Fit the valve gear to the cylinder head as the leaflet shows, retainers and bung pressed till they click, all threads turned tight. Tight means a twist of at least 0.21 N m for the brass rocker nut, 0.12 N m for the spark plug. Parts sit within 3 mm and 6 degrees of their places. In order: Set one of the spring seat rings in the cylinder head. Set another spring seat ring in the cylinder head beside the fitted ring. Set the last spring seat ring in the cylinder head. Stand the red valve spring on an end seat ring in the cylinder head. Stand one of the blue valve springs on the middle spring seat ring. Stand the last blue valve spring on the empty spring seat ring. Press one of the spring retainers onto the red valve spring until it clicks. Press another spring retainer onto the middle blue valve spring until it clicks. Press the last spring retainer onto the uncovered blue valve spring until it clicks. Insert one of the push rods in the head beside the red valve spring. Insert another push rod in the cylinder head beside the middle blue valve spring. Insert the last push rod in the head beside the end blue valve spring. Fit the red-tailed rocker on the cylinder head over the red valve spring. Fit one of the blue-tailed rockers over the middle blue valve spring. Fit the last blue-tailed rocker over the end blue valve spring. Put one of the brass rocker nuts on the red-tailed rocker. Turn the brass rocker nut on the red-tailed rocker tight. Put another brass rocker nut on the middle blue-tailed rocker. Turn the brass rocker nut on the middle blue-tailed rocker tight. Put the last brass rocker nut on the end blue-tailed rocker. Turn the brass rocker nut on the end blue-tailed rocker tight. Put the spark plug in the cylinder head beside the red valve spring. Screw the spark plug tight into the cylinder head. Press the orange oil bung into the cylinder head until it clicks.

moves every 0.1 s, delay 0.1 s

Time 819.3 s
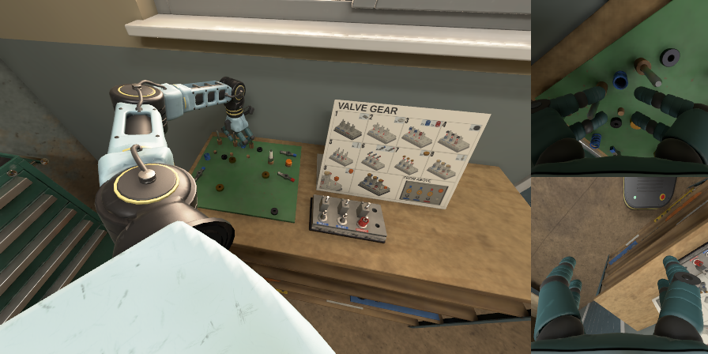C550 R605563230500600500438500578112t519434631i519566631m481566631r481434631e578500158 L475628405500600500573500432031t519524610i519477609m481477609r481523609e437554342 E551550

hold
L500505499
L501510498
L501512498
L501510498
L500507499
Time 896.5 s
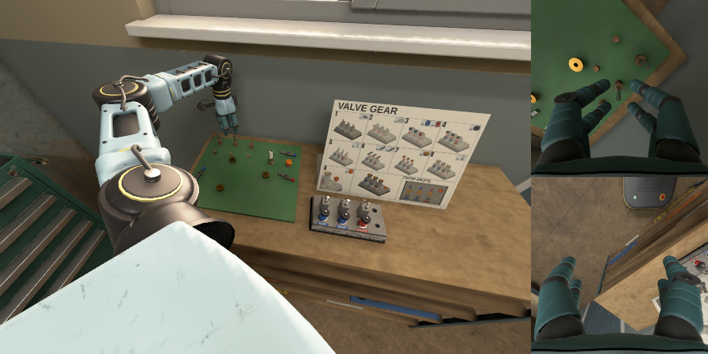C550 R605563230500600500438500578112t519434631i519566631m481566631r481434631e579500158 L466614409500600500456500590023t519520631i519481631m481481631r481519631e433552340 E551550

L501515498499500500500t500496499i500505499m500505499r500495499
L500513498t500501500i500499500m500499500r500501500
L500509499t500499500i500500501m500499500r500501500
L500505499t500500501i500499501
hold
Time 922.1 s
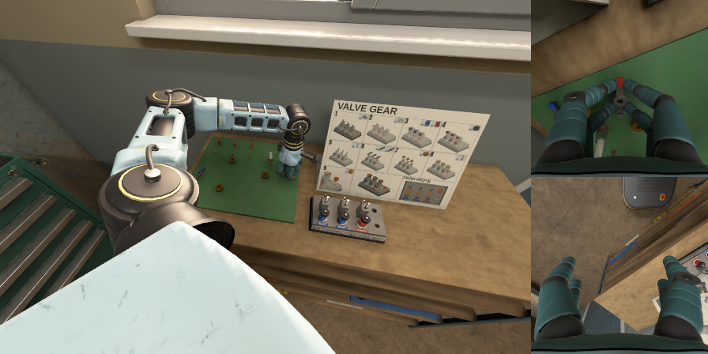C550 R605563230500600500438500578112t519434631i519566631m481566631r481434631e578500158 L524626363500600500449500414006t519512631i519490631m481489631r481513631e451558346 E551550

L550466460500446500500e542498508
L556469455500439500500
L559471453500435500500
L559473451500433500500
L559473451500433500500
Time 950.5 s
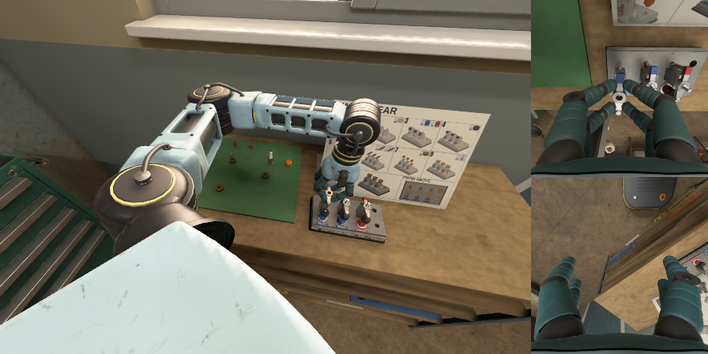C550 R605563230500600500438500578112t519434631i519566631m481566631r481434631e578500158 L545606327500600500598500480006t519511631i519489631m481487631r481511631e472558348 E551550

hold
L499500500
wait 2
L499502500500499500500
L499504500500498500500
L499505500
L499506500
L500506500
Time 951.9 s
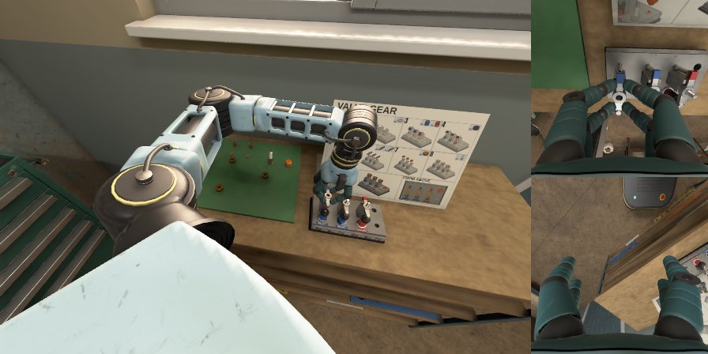C550 R605563230500600500438500578112t519434631i519566631m481566631r481434631e578500159 L545610327500600500598500482006t519511631i519489631m481487631r481511631e472559348 E551550

hold
hold
L499501500
L499503500
L499505500
L499506500
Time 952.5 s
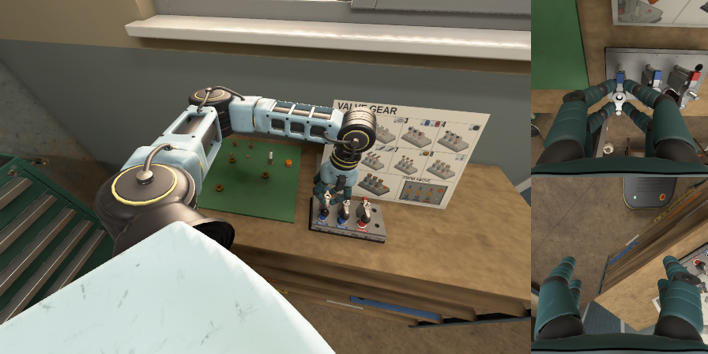C550 R605563230500600500438500578112t519434631i519566631m481566631r481434631e578500159 L545611327500600500598500482006t519511631i519489631m481487631r481511631e472559348 E551550

hold
L499503501
L500501500
L500501499
L500502498
L499502498
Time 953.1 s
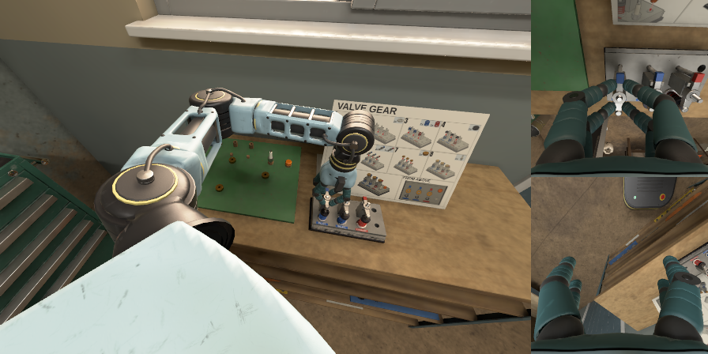C550 R605563230500600500438500578112t519434631i519566631m481566631r481434631e578500159 L546612327500600500598500482006t519511631i519489631m481487631r481511631e472560348 E551550

L498502499
L497501500
L498501500
L499502500
L500502500
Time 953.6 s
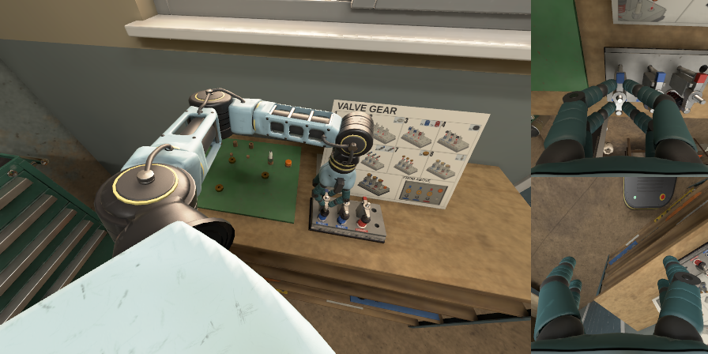C550 R604563230500600500438500578112t519434631i519566631m481566631r481434631e578500159 L545613327500600500598500482006t519511631i519489631m481488631r481511631e471560348 E551550

L501502500
L499501500
L498500500
hold
L499500500
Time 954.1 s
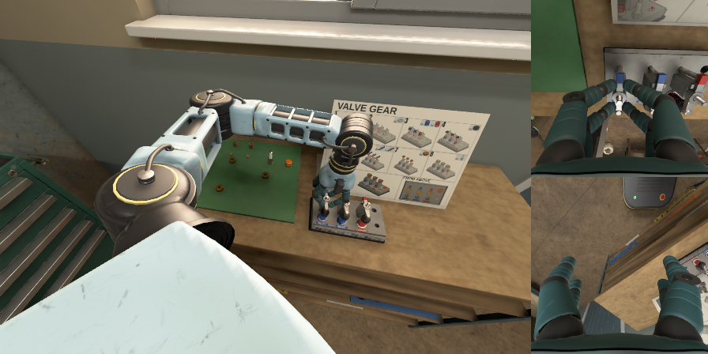C550 R605563230500600500438500578112t519434631i519566631m481566631r481434631e578500159 L545614327500600500598500482006t519511631i519489631m481488631r481511631e472560348 E551550

hold
hold
Li500504499m500506498r500495498
Lt500499499i500501499m500502499r500498499
Lt500501500i500499500m500499500r500501500
Lt500504500i500497500m500496500r500503500
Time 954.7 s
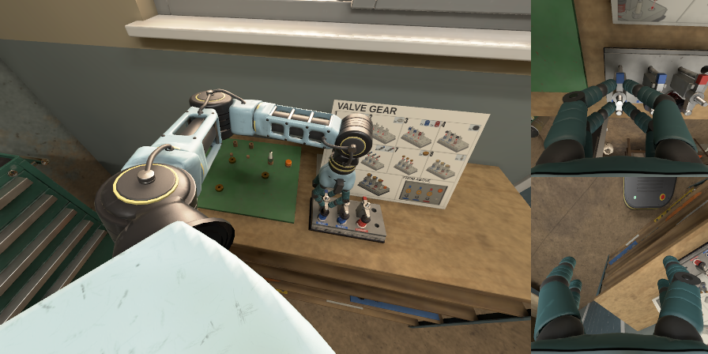C550 R605563230500600500438500578112t519434631i519566631m481566631r481434631e578500159 L545614327500600500598500482007t519512630i519488631m481487631r481512631e472560348 E551550

Lt500505500i500495500m500495500r500505500
L499499499i500496500m500497500r500504500
Li500496500m500498500r500504500
Lt500502500m500499500
Li500498500
L499496499m500499500
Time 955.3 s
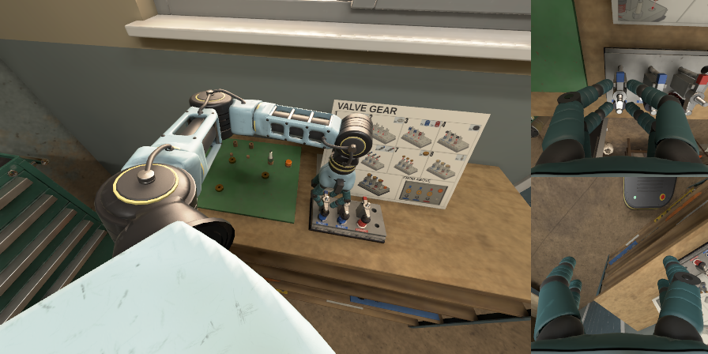C550 R605563230500600500438500578112t519434631i519566631m481566631r481434631e578500159 L545614327500600500598500482018t519517631i519483631m481483631r481517631e472560348 E551550

L499492499
L499489500
L499488500
L499491500
hold
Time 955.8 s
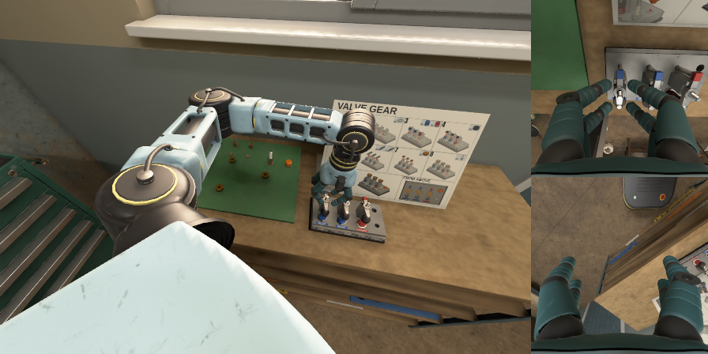C550 R605563230500600500438500578112t519434631i519566631m481566631r481434631e578500159 L545611327500600500598500482019t519518631i519482631m481482631r481518631e472559348 E551550

hold
hold
hold
L494487504501499499500t500499500i500503499m500503499r500497499
L487478510t500496499i500508498m500508498r500492498
L472484523t500499500i500503499m500502499r500497499
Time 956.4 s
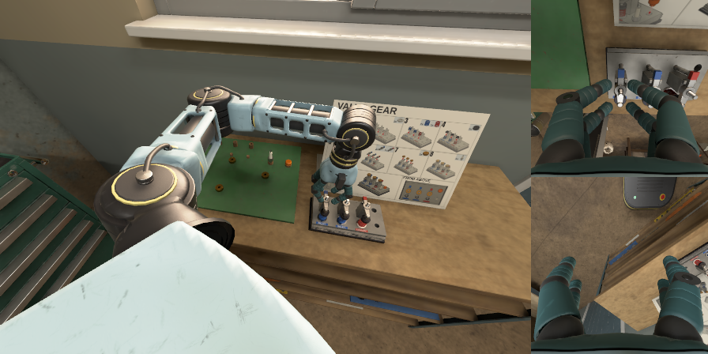C550 R604563230500600500438500578112t519434631i519566631m481566631r481434631e578500159 L544608329500600500598500482016t519517630i519484630m481484630r481516630e470558348 E551550

L458501535500499500500t500501501i500498501m500498501r500502501
L447516544t500502501
L443524548
L441527549500499500500
L441528549r500501500
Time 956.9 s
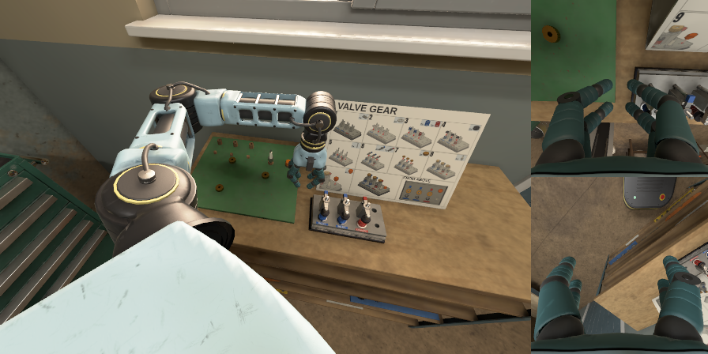C550 R605563230500600500438500578112t519434631i519566631m481566631r481434631e578500158 L526612345501600500599499483018t519518631i519483631m481483631r481517631e449556346 E551550

L442529549501499501500
L444528548501499501500
L450524542
L459519533501499500500
L473512521
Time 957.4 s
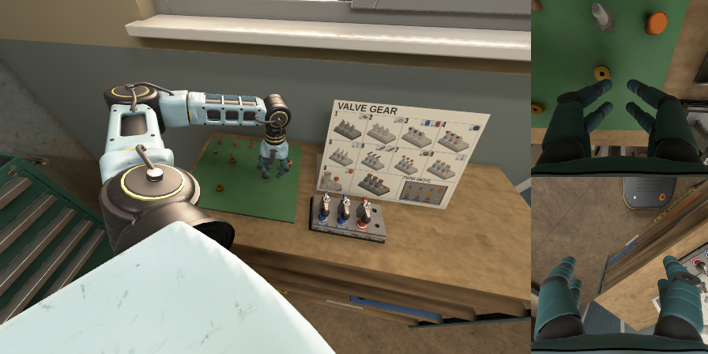C550 R605563230500600500438500578112t519434631i519566631m481566631r481434631e579500158 L505623363500600500599499485019t519518631i519483631m481483631r481518631e434553340 E551550

hold
hold
hold
hold
hold
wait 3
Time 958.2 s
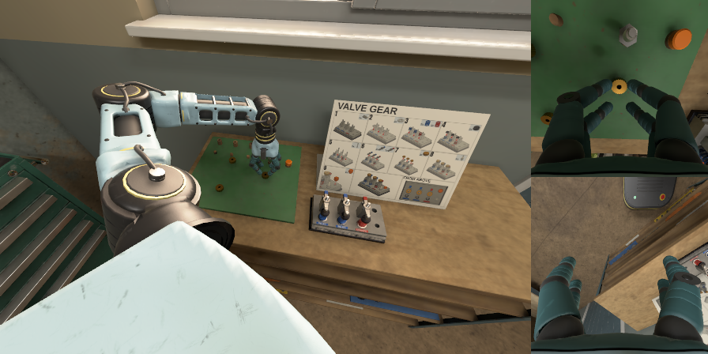C550 R605563230500600500438500578112t519434631i519566631m481566631r481434631e578500159 L502624366501600501599500485019t519518631i519483631m481483631r481518631e432552339 E551550

hold
L500505499500500501500
L500511499499500501500
L500518499
L499522499
L499519499
L499514499
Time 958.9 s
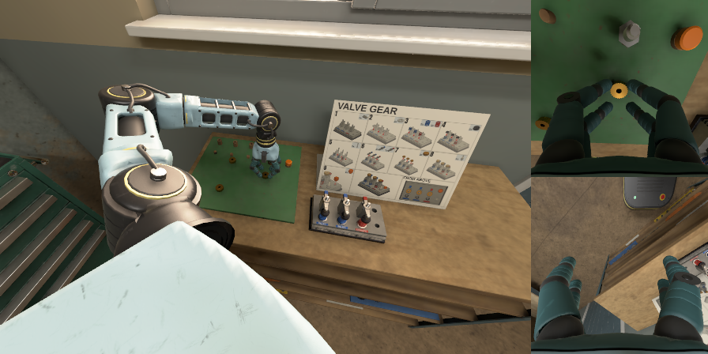C550 R605563230500600500438500578112t519434631i519566631m481566631r481434631e578500159 L502630366499600500599500485019t519518631i519483631m481483631r481518631e434554340 E551550

hold
hold
hold
hold
Lt500495500i500505500m500505500r500495500
hold
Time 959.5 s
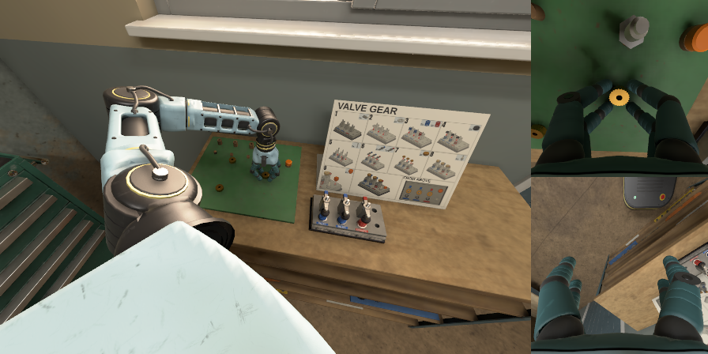C550 R605563230500600500438500578112t519434631i519566631m481566631r481434631e578500159 L502633366500600500599500485019t519518631i519483631m481483631r481518631e434554340 E551550

Lt500495500i500505500m500505500r500495500
Lt500495500i500506500m500505500r500495500
Lt500495500i500505500m500505500r500495500
Lt500495500i500506500m500505500r500495500
Lt500495500i500503500m500505500r500495500
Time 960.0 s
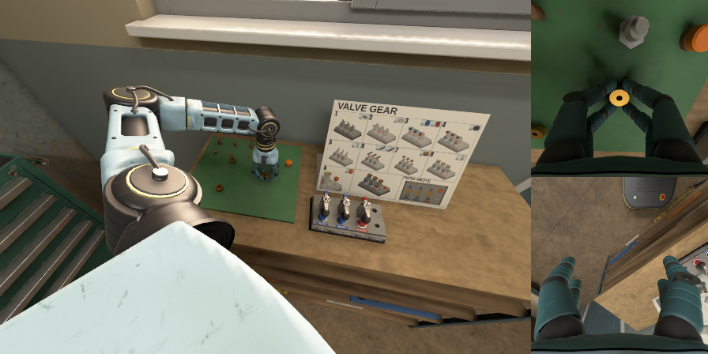C550 R605563230500600500438500578112t519434631i519566631m481566631r481434631e578500159 L502633366500600500599500485004t519510631i519490631m481490631r481511631e434554340 E551550

Lt500495500i500500499m500506500r500500499
Lt500497499i500505498m500505498r500495498
Lt500493497i500512495m500511495r500488495
L500499499t500492496i500515494m500513493r500485494
L500495499
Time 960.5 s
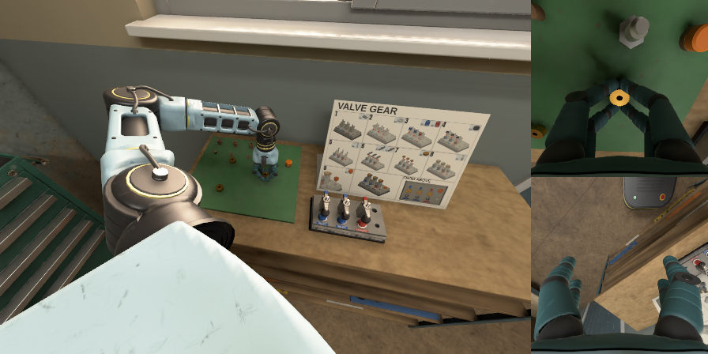C550 R605563230500600500438500578112t519434631i519566631m481566631r481434631e578500159 L502633366500600500599500485000t519506631i519493631m481494631r481507631e434554340 E551550

L501488498500499500500m500511495r500489495
L505475495500494500500
L513464491500487500500
L530461481500471500500
L547464470500455500500
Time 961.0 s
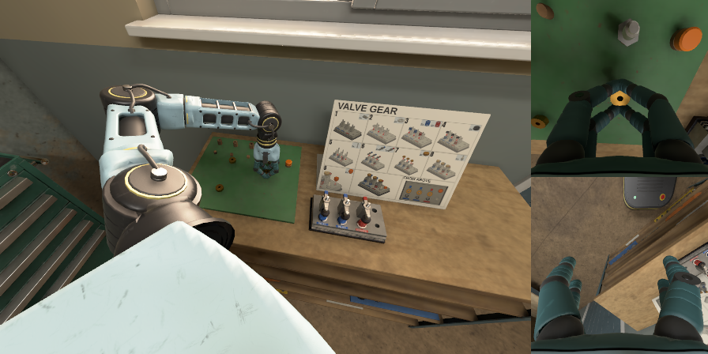C550 R605563230500600500438500578112t519434631i519566631m481566631r481434631e579500159 L504625364500600500600500493000t520503630i519496630m481497630r481504630e434554340 E551550

L559469462500442500500e543508519
L566473458500435500500e553508520
L569474457500432500500
L570475456500431500500
L570475455500430500500
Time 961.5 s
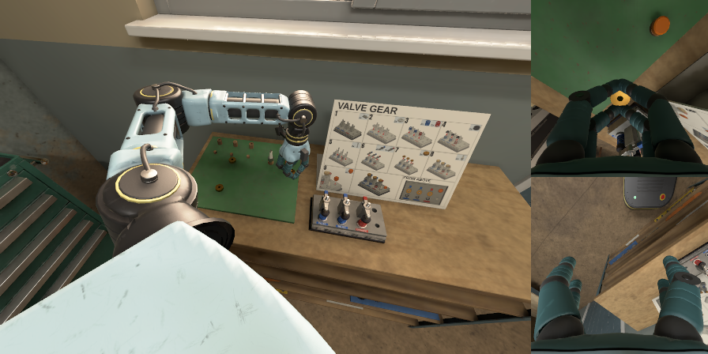C550 R605563230500600500438500578112t519434631i519566631m481566631r481434631e578500159 L525614351500600500581500559000t520503630i519496630m481497630r481504630e449556346 E551550

L570475455500430500500
L569476455500429500500
L570476455500430499500
L569477455500430499500
L566482457500433499500
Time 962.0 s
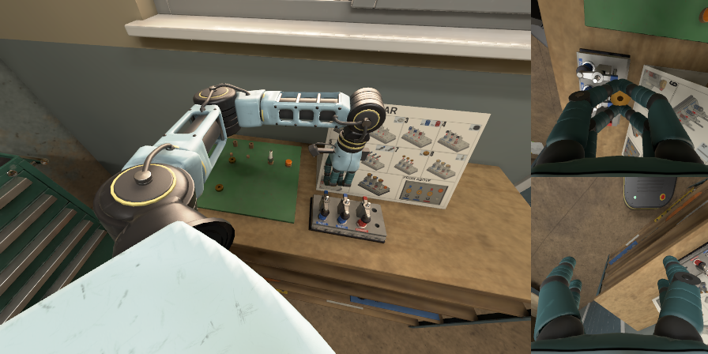C550 R604563230500600500438500578112t519434631i519566631m481566631r481434631e578500158 L553605334499600500499500600000t520503630i519496630m481497630r481504630e478558348 E551550

L552498466500447499500
L535514476500463499500
L518518487500479499500
hold
hold
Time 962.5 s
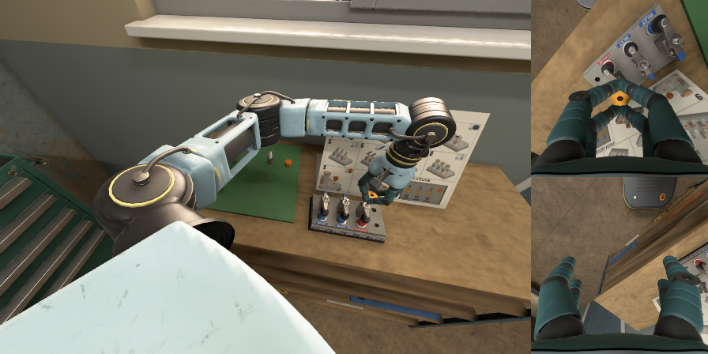C550 R604563230500600500438500578112t519434631i519566631m481566631r481434631e577500159 L572604322499600500437500578000t520503630i519496630m481497630r481504630e498559341 E551550

hold
hold
hold
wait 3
L498500501
hold
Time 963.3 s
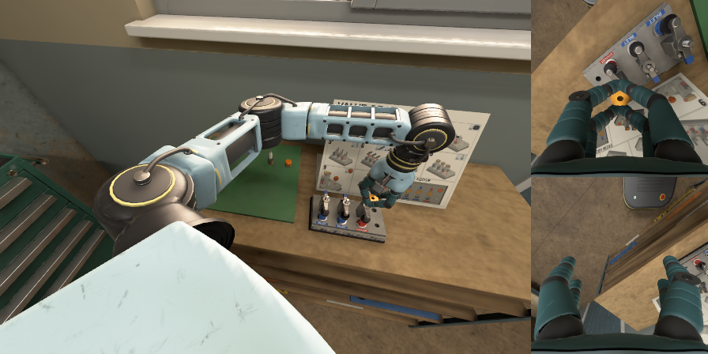C550 R604563230500600500438500578112t519434631i519566631m481566631r481434631e578500158 L573606321500600500434500575000t520503630i519496630m481497630r481504630e499560340 E551550

hold
hold
L499500500500492500500
L499501499500484500500
L499501499500478500500
L499501499500476500500
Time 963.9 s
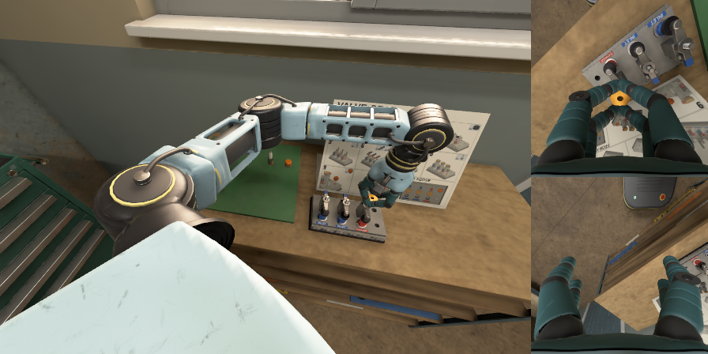C550 R604563230500600500438500578112t519434631i519566631m481566631r481434631e578500158 L573606321500600500427500569000t520503630i519496630m481497630r481504630e499560340 E551550

L499501499500482500500
L499502499
L499503499
L499505500
L499505500
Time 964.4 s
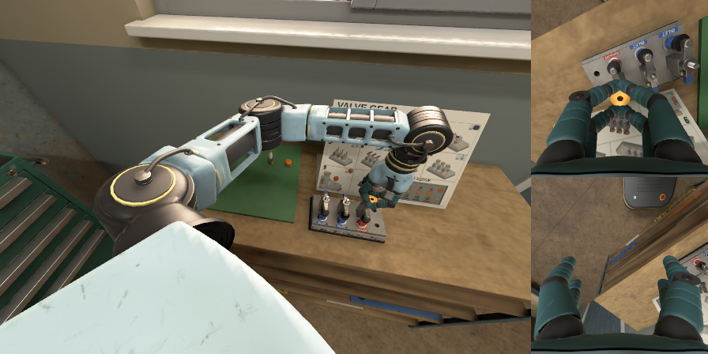C550 R604563230500600500438500578112t519434631i519566631m481566631r481434631e578500158 L573607321500600500416500554000t520503630i519496630m481497630r481504630e499561340 E551550

L498506500
L498505499
L498505499
hold
hold
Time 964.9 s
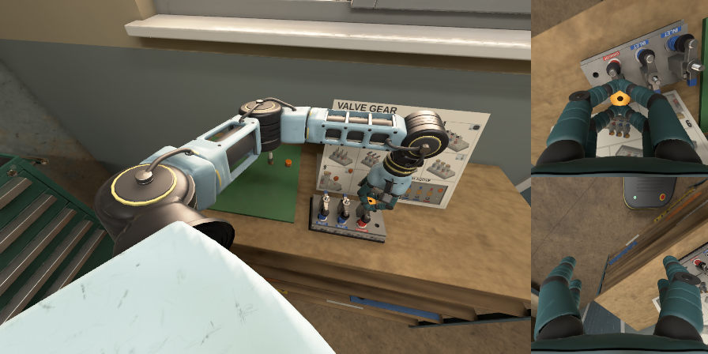C550 R604563230500600500438500578112t519434631i519566631m481566631r481434631e578500158 L573610321500600500416500554000t520503630i519496630m481497629r481504630e499562340 E551550

hold
hold
L499501500
L499503500500504500500
L499503500500523500500
L499502499500546500500
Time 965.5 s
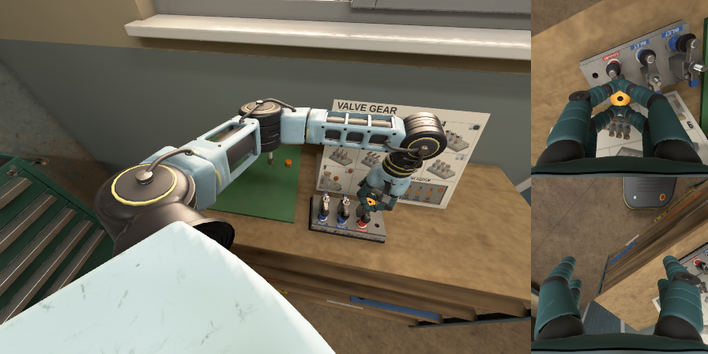C550 R604563230500600500438500578112t519434631i519566631m481566631r481434631e578500158 L573610321500600500416500554000t520503630i519496630m481498629r481504630e498562340 E551550

L499500499500563500500r500491496
L498500499500572500500
L498500500500575500500e500493501
L498500500500576500500
L499500500500576500500
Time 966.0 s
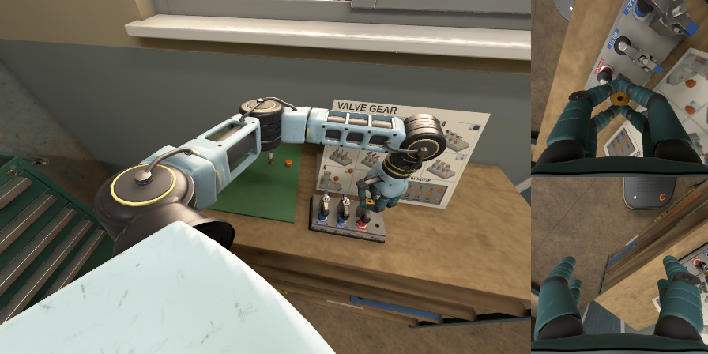C550 R604563230500600500438500578112t519434631i519566631m481566631r481434631e578500158 L573611321500600500478500598000t520503630i519496630m481498629r481504630e499561340 E551550

L499500500500577499500
L499500500500577499500
L499500500500577500500
L499500500500576500500
L500500500500576500500
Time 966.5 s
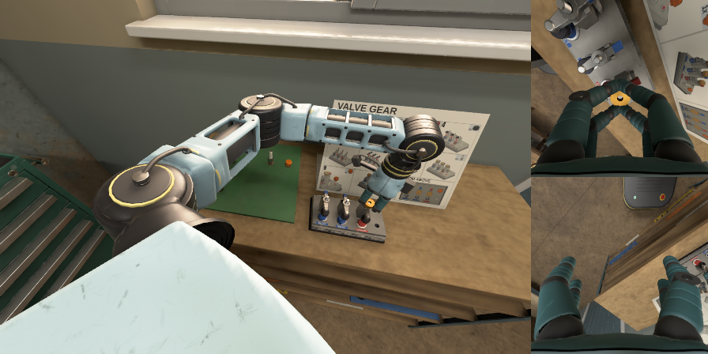C550 R605563230500600500438500578112t519434631i519566631m481566631r481434631e578500159 L573611321500600500580500560000t520502629i519496630m481498629r481504630e499559341 E551550

L500500500500577500500
L500500500500577500500
L500500499500577500500
L500500499500577499500
L500500499500577499500
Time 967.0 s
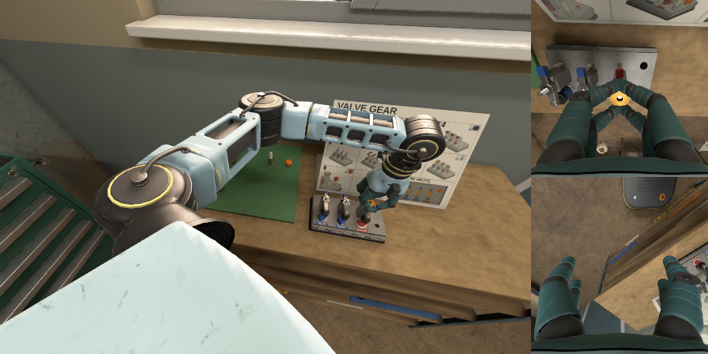C550 R605563230500600500438500578112t519434631i519566631m481566631r481434631e578500159 L573611321499600500596501472000t520502629i519496630m481498629r481504630e499558341 E551550

L499500499500577499500
L499500499500576500500
L499500499500576500500
L500500499500576500500
L500500499500577500500
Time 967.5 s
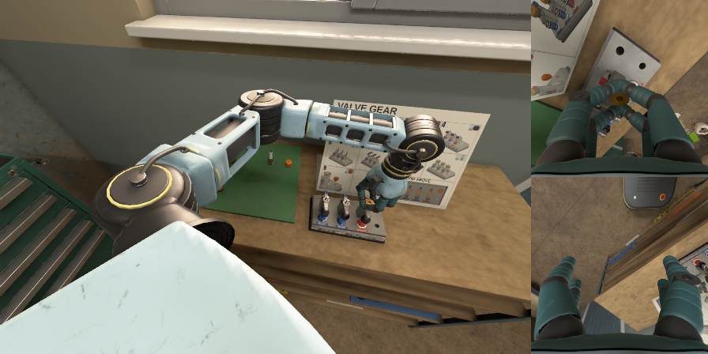C550 R604563230500600500438500578112t519434631i519566631m481566631r481434631e578500158 L573612321500600500514500401000t520502629i519496630m481498630r481504630e499557341 E551550

L500500499500577500500
L499500499500577500500
L499500499500577500500
L499500499500577500500
L499500499500577500500
